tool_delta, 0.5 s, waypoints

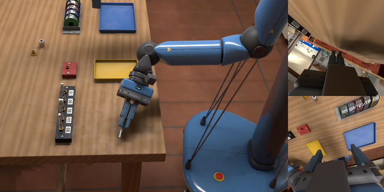R -108 733 1202, 0 100 0, 9 0 100, 94. L -5 887 772, -29 54 -79, 94 32 -13, 7. Camera 925, 4 71 71, 100 -6 0

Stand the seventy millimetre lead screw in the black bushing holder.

R500500500 L519431466488521413493
